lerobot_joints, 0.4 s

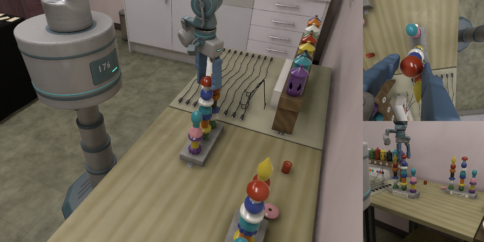R joints -6 41 113 0 26 -61, 527 52 270, 0 0 -100, -92 40 0, 54. Torso joints 412. Base. Camera 829 -688 731, -36 69 -62, 89 46 0
{"j1.pos": -5.9, "j2.pos": 40.9, "j3.pos": 113.0, "j4.pos": 0.1, "j5.pos": 26.0, "j6.pos": -60.9, "grip.pos": 60, "t1.pos": 411.8, "forward.pos": 0.0, "left.pos": 0.0, "turn_left.pos": 0.0}

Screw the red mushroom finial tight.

{"j1.pos": -3.2, "j2.pos": 40.8, "j3.pos": 113.0, "j4.pos": 0.5, "j5.pos": 26.1, "j6.pos": -114.7, "grip.pos": 60, "t1.pos": 411.8, "forward.pos": 0.0, "left.pos": 0.1, "turn_left.pos": 0.0}
